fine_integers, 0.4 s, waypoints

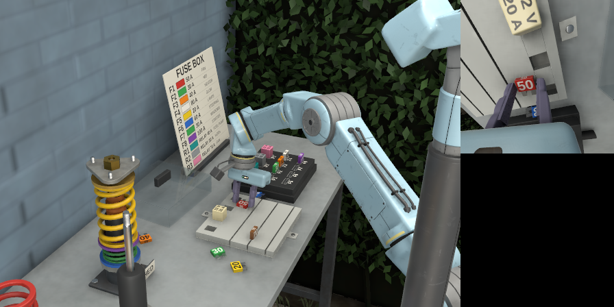R 685 108 34, -11 15 -98, 81 59 0, 35. Base. Camera -517 670 819, 82 -37 -44, -40 -91 1
68518,10810,3448,-13415,-26551,-1270,3466,0,0,0

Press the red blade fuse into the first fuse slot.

68197,11187,4142,-15088,-29879,1928,3466,-9,8,-3
